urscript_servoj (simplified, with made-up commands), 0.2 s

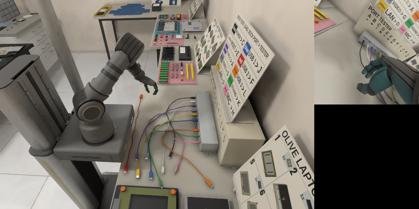R joints -32 47 53 113 99 -75 -32, 246 356 91, 2 5 -100, 95 -30 0, 23, tips 12 21 104, 20 57 105, 5 57 105. Torso joints 585. Base. Camera 386 -504 776, -10 74 -67, 100 8 -5
servoj([-0.5627, 0.8142, 0.9285, 1.9761, 1.7257, -1.3128, -0.5566])
rq_move(182)
set_thumb([0.012, 0.021, 0.104])
set_index([0.020, 0.057, 0.105])
set_middle([0.005, 0.057, 0.105])
set_torso([0.585])
set_base([0.000, 0.000, 0.0000])

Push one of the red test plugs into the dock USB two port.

servoj([-0.6488, 0.8442, 0.9368, 1.9777, 1.6592, -1.2923, -0.5939])
rq_move(180)
set_thumb([0.013, 0.021, 0.104])
set_base([0.000, 0.000, 0.0001])
